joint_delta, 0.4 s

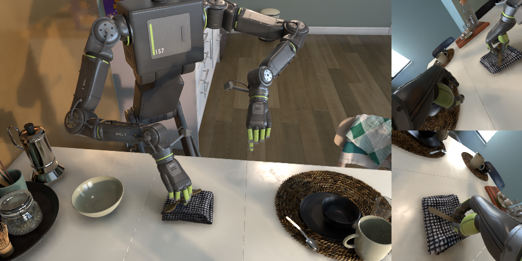R joints 27 33 -42 100 22 -66 34, 508 -167 48, 1 -1 -100, 99 17 0, 7, tips 14 35 124, 24 56 126, 7 57 125, -10 41 59, -21 41 53. L joints 75 46 -94 109 -138 41 -133, 511 87 165, 15 -11 -98, -80 58 -18, 13, tips 15 -27 125, 15 -67 126, 6 -43 75, -10 -41 66, -21 -39 60. Torso joints 447. Camera 1182 -426 814, -74 35 -58, 45 89 -4

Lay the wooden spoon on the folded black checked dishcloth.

R500493497478496517495493t501508498i499496498m500497499r500500500l500500500 L500500500500500500500499t500500500i500500500m500500500r500500500l500500499
